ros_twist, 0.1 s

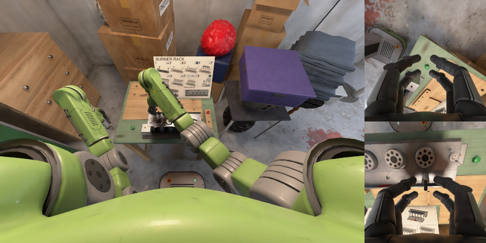R 495 136 163, 0 0 -100, 0 100 0, 34, tips 18 -25 146, 18 25 146, -18 25 147, -18 -25 147. L 400 430 162, 0 0 -100, 86 50 0, 18, tips 19 17 146, 18 -17 146, -18 -17 147, -18 17 146. Base. Head 0 62. Camera 98 2 784, 47 0 -88, 0 -100 0

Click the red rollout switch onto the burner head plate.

right_twist: {linear: {x: 0.011, y: -0.020, z: 0.149}, angular: {x: 0.00, y: 0.00, z: 0.00}}
right_gripper: {position: 0.034}
right_thumb: {thumb_x: 0.000, thumb_y: 0.000, thumb_z: 0.000}
right_index: {index_x: 0.000, index_y: 0.000, index_z: 0.000}
right_middle: {middle_x: 0.000, middle_y: 0.000, middle_z: 0.000}
right_ring: {ring_x: 0.000, ring_y: 0.000, ring_z: 0.000}
left_twist: {linear: {x: 0.000, y: 0.000, z: 0.000}, angular: {x: 0.00, y: 0.00, z: 0.00}}
left_gripper: {position: 0.018}
left_thumb: {thumb_x: 0.000, thumb_y: 0.000, thumb_z: 0.000}
left_index: {index_x: 0.000, index_y: 0.000, index_z: 0.000}
left_middle: {middle_x: 0.000, middle_y: 0.000, middle_z: 0.000}
left_ring: {ring_x: 0.000, ring_y: 0.000, ring_z: 0.000}
cmd_vel: {linear: {x: 0.000, y: 0.000}, angular: {z: 0.00}}
head: {pan: 0.00, tilt: 0.00}
